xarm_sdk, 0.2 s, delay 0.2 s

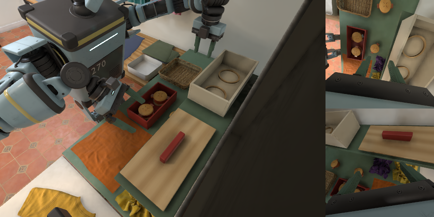R 463 -221 386, 66 28 -70, 36 -93 -3, 110. L 534 153 441, -1 -1 -100, 99 -11 -1, 50. Base. Camera 701 -460 817, -32 55 -78, 86 51 1
right.set_servo_cartesian([463.5, -221.3, 385.9, -177.4, -45.6, 19.3])
right.set_gripper_position(850)
left.set_servo_cartesian([534.4, 153.3, 441.5, -179.5, 0.5, 83.8])
left.set_gripper_position(384)
base.move(0.0, 0.0, 0.0)

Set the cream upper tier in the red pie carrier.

right.set_servo_cartesian([444.6, -258.9, 311.4, -177.4, -33.9, 12.3])
left.set_servo_cartesian([581.4, 126.9, 432.5, -180.0, 0.5, 83.3])
